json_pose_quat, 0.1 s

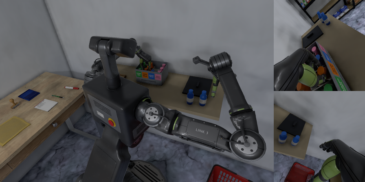R 364 -340 263, 1 0 -100, 100 0 1, 96, tips 15 -12 123, 21 106 124, 4 106 125, -13 107 122, -28 104 102. L 514 239 115, 2 0 -100, -28 96 -1, 11, tips 16 -27 124, 16 -62 125, 7 -45 63, -10 -43 56, -22 -42 51. Base. Camera -358 -537 797, 55 58 -60, 66 -74 -10
{"right": {"position": [0.364, -0.340, 0.263], "rotation": [0.002, 0.706, 0.708, 0.004], "gripper": 0.096, "thumb": [0.015, -0.012, 0.123], "index": [0.021, 0.106, 0.124], "middle": [0.004, 0.106, 0.125], "ring": [-0.013, 0.107, 0.122], "little": [-0.028, 0.104, 0.102]}, "left": {"position": [0.514, 0.239, 0.115], "rotation": [0.010, -0.143, 0.990, -0.002], "gripper": 0.011, "thumb": [0.016, -0.027, 0.124], "index": [0.016, -0.062, 0.125], "middle": [0.007, -0.045, 0.063], "ring": [-0.010, -0.043, 0.056], "little": [-0.022, -0.042, 0.051]}, "base": [0.000, 0.000, 0.000]}

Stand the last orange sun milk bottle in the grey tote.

{"right": {"position": [0.363, -0.340, 0.263]}, "left": {"position": [0.515, 0.239, 0.109], "gripper": 0.000, "thumb": [0.018, -0.040, 0.120], "index": [0.017, -0.049, 0.121]}}
